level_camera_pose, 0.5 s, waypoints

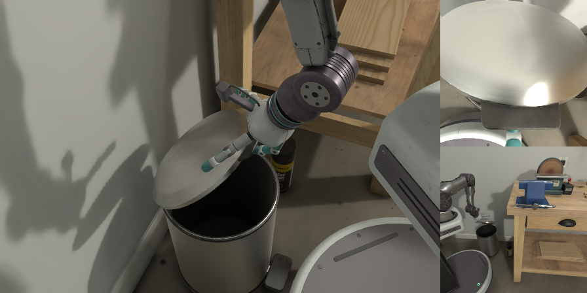R 19 565 464, -43 86 27, 71 15 68, 119, tips 0 -93 106, 80 46 108, -16 9 122. Camera 1086, -3 78 63, 100 4 0
R505641366457586527571515568119t500500500i500500500m500500500

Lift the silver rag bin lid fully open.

R484621376442574534573528563119t500499500i502501498m492505502
